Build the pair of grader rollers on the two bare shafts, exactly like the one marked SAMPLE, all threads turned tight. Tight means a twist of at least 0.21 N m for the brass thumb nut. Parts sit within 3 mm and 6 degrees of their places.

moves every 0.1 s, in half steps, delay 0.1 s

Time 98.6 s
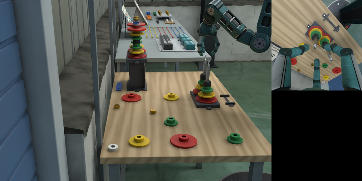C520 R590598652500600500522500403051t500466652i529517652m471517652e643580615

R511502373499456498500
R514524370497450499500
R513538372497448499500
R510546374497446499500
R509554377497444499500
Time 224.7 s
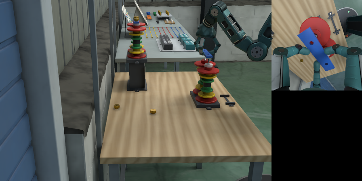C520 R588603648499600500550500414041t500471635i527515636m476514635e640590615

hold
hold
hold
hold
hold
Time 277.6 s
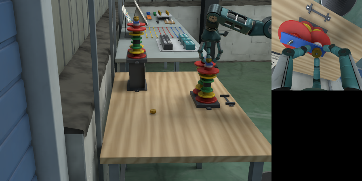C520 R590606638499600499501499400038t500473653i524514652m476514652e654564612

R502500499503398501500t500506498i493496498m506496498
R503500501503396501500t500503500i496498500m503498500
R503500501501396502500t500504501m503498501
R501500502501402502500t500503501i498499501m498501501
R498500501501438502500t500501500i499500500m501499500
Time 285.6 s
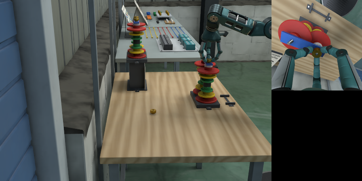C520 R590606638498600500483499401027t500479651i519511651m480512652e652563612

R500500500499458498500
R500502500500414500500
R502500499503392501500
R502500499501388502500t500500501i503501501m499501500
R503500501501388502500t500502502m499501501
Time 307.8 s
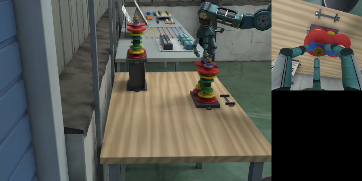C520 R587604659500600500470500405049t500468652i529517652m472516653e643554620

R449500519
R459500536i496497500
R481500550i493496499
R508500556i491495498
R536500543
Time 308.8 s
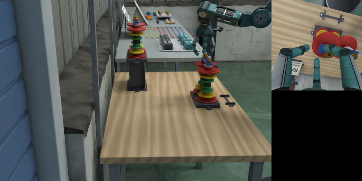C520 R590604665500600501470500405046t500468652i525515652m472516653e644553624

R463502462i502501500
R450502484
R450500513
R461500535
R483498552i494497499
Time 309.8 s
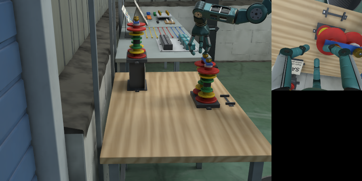C520 R586605670500600500469500405045t500468652i525514652m472516653e639548626

R511500450i503502501
R490502451
R463502462i503502500
R448502483
R449500512
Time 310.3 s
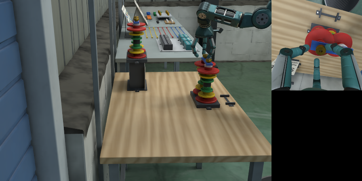C520 R584605659500600500470500405051t500468652i532519653m472516653e641552621

R461500535i495497499
R483498552
R506498557i493496499
R536500543
R551502520
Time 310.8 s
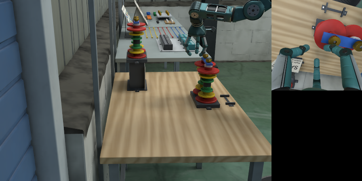C520 R580605668500600500470500405046t500468652i526515652m472516653e635544626

R551502489
R538502463i502501501
R513502449i502501500
R490502451i502501500
R463500462i503502500
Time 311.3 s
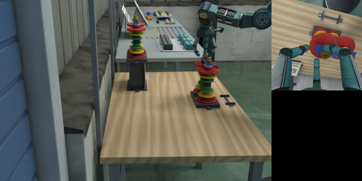C520 R590605663500600501470501405047t500468652i528516652m472516653e645554622

R450500484
R449500512i498499500
R461500535i496497500
R483500552i494497499
R507498559i493496499
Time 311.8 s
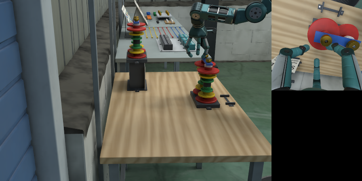C520 R578605663500600500470500405050t500468652i531518653m472516653e635545624

R536500543i494497499
R551502520
R551502489i501501500
R538502463i503502500
R516502447
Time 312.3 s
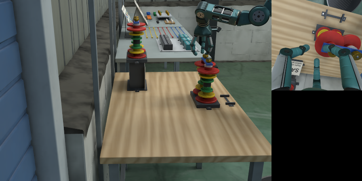C520 R589605666500600500470500405046t500468652i525515652m472516653e644553624

R499502444i503502501
R491500460
R494500485
hold
hold
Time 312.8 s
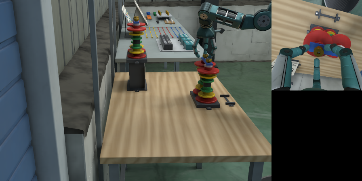C520 R589605658500600501470501405048t500468652i528516653m472516653e645556620

hold
hold
hold
R500500500
hold
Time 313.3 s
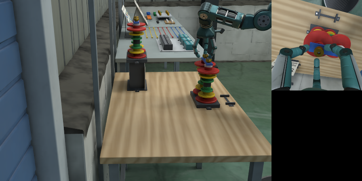C520 R589605658500600500470500405048t500468652i528516653m472516653e645555620

hold
R477498502
R452496505
R447496518
R459500536i495497499
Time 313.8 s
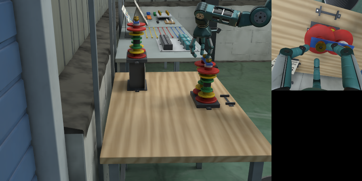C520 R582605659501600500470500405053t500468652i534520654m472516653e638549622

R481500550i492495498
R507500559i490494497
R537500549i490494497
R557502526
R552500490i499500500
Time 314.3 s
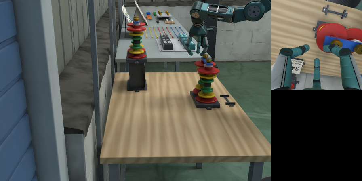C520 R585605670500600500469500405045t500468652i524514651m472516653e640549626

R535500460i503502501
R509502444
R488502449i503502501
R464500464i503502501
R451500486
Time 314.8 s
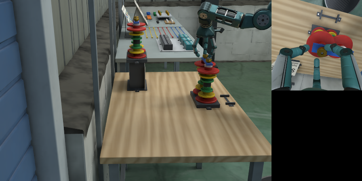C520 R587605659500600500470500405050t500468652i530518653m472516653e643554620

R452500515i498499500
R462500537i496497499
R483498552i493496499
R507498559i490494498
R536502548i492495498
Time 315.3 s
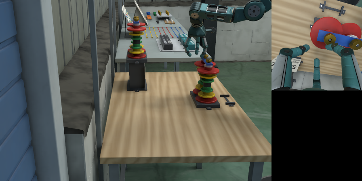C520 R579605666500600500469500405047t500468652i527516652m472516653e635544626

R553502523
R551500489
R537500462i502501501
R512502447i503502501
R488502449
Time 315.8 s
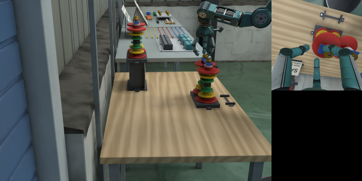C520 R590605664500600501470501405046t500468652i525515652m472516653e645555622

R464502464i503502500
R451500486
R450500513500502500500
R459498536
R481498553i493496499
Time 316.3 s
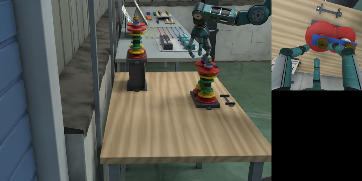C520 R580605661500600500470500405053t500468652i535520653m472516653e636547623

R507498559i491495498
R538500547i492495499
R553502523
R551502489
R535500463i502501500
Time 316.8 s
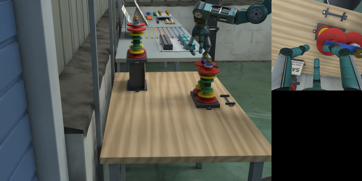C520 R588605669500600500469500405045t500468652i524514652m472516653e642551625

R510500449i503502500
R488502449
R463502462i504502501
R451500486
R450500513i498499500
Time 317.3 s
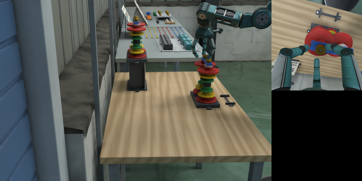C520 R586605659500600500470501405051t500468652i532518653m472516653e643554620

R461500535i495497499
R483498552
R507498559i492495498
R535500546i493496498
R552502522
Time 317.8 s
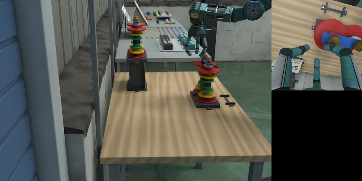C520 R581605669500600500469500405046t500468652i525515652m472516653e637546626

R551500489i499500500
R538500463i502501501
R515500445i503502501
R499502444
R492502461i503502501
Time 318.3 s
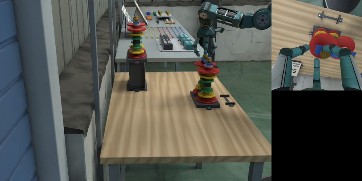C520 R590605660500600501469501405047t500468652i528516652m472516653e646555620

hold
hold
hold
R477500502
R452500505
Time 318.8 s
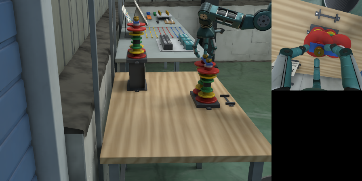C520 R589605659500600500469500405048t500468652i528516653m472516653e645556620

R447498518i499500500
R458498535i495497499
R481500550i492496498
R504500558i490494497
R535500546
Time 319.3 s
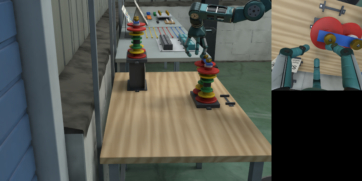C520 R579605666501600500469500405047t500468652i527516652m472516653e635544626

R552500522
R552500487i500500501
R538500463i502501501
R515502445i503501501
R499502444
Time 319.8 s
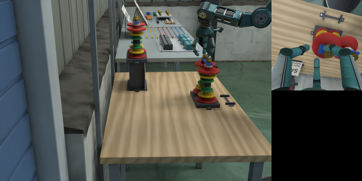C520 R590605664500600501469501405046t500468652i526515652m472516653e645555622

R492502461
Ri501500500
hold
hold
R476500500
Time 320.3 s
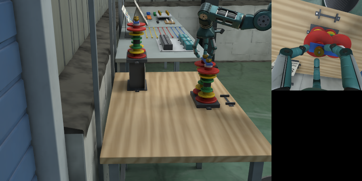C520 R589606659500600500469500405048t500468652i528516653m472516653e645555620

R451498503
R447498518
R459500536i496497499
R483500552i493496499
R508500556i492495498
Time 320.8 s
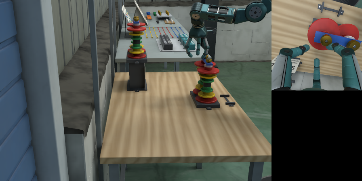C520 R579605662500600500469500405051t500468652i532519653m472516653e636546623

R536500543i494497499
R551500520
R551500489i501500500
R538500463i502501500
R515502445
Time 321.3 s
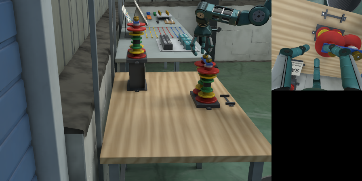C520 R589605666500600500469500405046t500468652i526515652m472516653e644553624

R499502444i502501501
R492502461i502501501
hold
hold
hold
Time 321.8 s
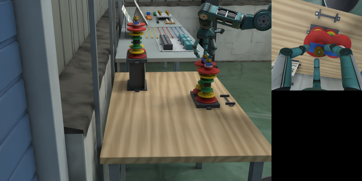C520 R589606659500600501469501405048t500468652i528516653m472516653e645556620

R505500494t500502500i497498500m502499500
R509500489500494500500t500504500i495497500m504497500
R506500491500464500500t500504500
R502500496500434500500t500504500i496498500m504498500
R500500500500418500500i496498499m503498499
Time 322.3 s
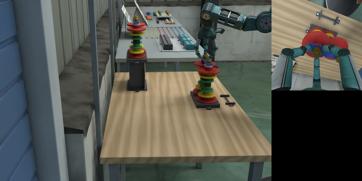C520 R590606657500600500494500400038t500472652i523513653m476514652e650559618

R501500502500416500500t500506498i492495497m508496497
R501500502500416500500t500501500i499499500m501499500
R501500502500416500500t500503499i496498499m504498499
R500500500498418501500t500505499i493496498m506496498
R500500500500422503500t500507498i490495496m509495496
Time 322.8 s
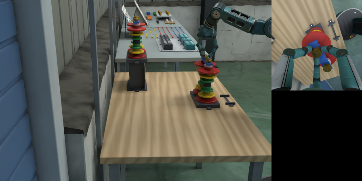C520 R590606657501600500559500419029t500476651i519511652m480511651e658564617

R500498503501450502500t500507498i491495496m508495497
R500500503500488500500i490494496
R498500501500538500500i491495496
R500500500500580500500m508495497
R500500500500600500500
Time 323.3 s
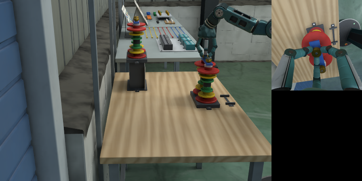C520 R590606657500600500560500420025t500478651i518510651m482510651e659565618

R498500501500604500500
R498500501502602499500
R498500501502604499500t500504498i493496497m506497497
R500500503500604500500t500501499i498499499m502499499
R501500502500596500500t500499500i501500500m499500500
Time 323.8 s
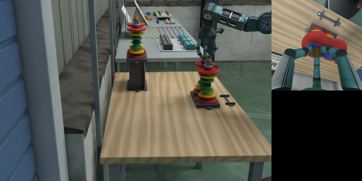C520 R590606657499600500469500405026t500478651i518510652m482510651e647557619

R501500502500562497500t500499500m499501500
R501500502499518498500t500499500i501500500m499501500
R500500500499462498500t500499500
R502500499500420500500t500501500
R502500499500400500500t500501500
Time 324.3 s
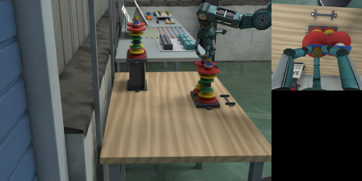C520 R590606657500600500463500407030t500476651i520512652m481511651e644555620

R502500499500398500500
R500500500500398500500t500499500i501500500m499500500
R501502502500396500500t500500501i499499501m500500501
R501502502500396500500t500503501i497498501m502499501
R501500502501404502500
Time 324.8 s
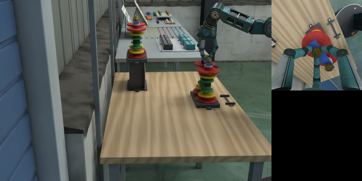C520 R590606657501600500561500421029t500477652i519511653m480511652e659564618

R501498502500440503500t500501500i497498499m502499500
R500500500498484501500t500503498i493496496m506497497
R500500500500538500500t500506497i490494495m510495495
R500500500500580500500t500505497i493496496m507496496
R499500498500598500500t500504498
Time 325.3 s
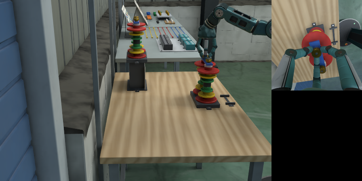C520 R590606657500600500559500419025t500479652i517510652m482511652e659565618

R499498498500602500500t500505498i493496496m508495496
R500498500502604499500t500506498i492495496
R498498501502604499500t500505498i493496497m507496497
R498498501499604498500t500501499i498499499m502499499
R500498500500598500500t500499500i501500500m499500500
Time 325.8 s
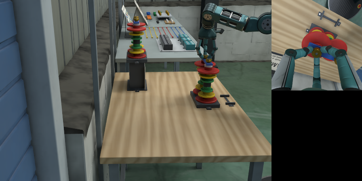C520 R590606657500600500470500405025t500479652i518510652m482511652e647557619

R501498502502562499500t500498500i501501500m499501500
R500498500499524498500t500498500i501501500m498501500
Rt500498500
R500500500500500500500t500499500
hold
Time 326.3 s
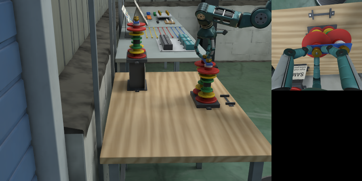C520 R590606657500600500445500417030t500476652i520511652m480512652e642553621

R500500500t500501500
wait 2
R500500500500458500500
R500500500500416500500
R502500499500398500500
R502500499500396500500
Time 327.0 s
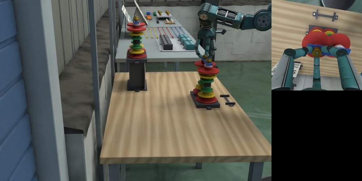C520 R590606657500600500480500402030t500477652i520512652m479512652e649559618

R503500500500398500500
R501502502500398500500t500501501i498499500m501499501
R500502500500396500500t500503501i497498500m503498501
R500500500501402502500t500498500
R501498502501440502500t500505498i493496497m507496497
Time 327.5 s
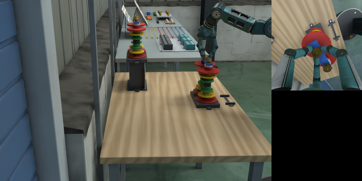C520 R590606657501600500568500427027t500478653i519511653m481511653e660565618

R501500502500484500500t500511495i485491492m514492492
R498500501498538501500t500514494i483490490m517490490
R498500501498580501500t500511496i486492493m513492493
R498498501500600500500t500510496
R500498500502604499500t500511495i485491492m515491492
